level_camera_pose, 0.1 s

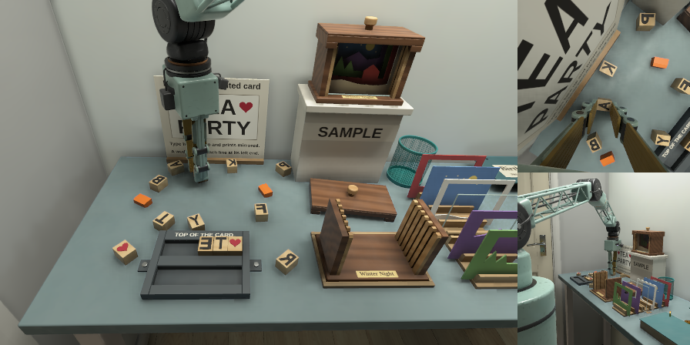R -131 434 594, 0 100 0, 48 0 -88, 33. Camera 471, 3 60 80, 100 -5 0
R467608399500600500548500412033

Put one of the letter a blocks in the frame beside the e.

R467604397500600500546500411000
